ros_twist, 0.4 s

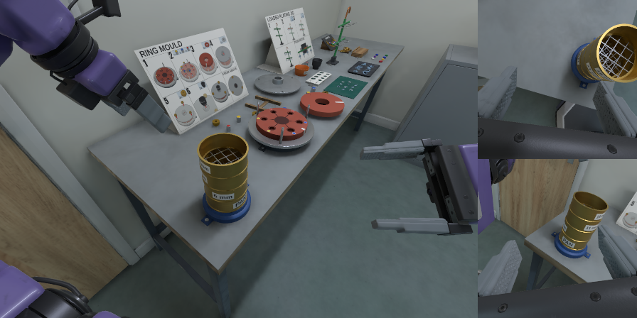R 377 -93 232, -16 95 -26, 87 26 41, 94. L 377 304 271, 45 -9 -89, -21 -98 0, 94. Base. Head 20 43. Camera 128 28 468, 69 25 -68, 34 -94 0

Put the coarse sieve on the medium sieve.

finished: true
